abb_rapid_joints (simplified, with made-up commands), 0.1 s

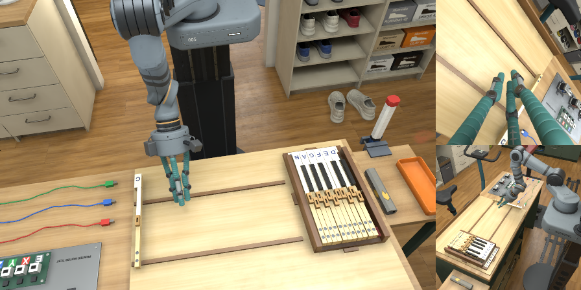R joints 47 -47 63 135 16 -63 107, 570 -115 115, 58 1 -81, 81 0 58, 19. Torso joints 961. Camera 1039 -20 893, -64 3 -77, 13 99 -7
MoveAbsJ [47.4,-47.0,63.0,135.4,16.2,-63.2,107.2], v10, fine, tool0;
g_MoveTo 19.5;
Set_torso [961.4];

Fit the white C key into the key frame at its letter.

MoveAbsJ [52.5,-41.9,62.5,133.1,7.3,-59.4,102.6], v400, fine, tool0;
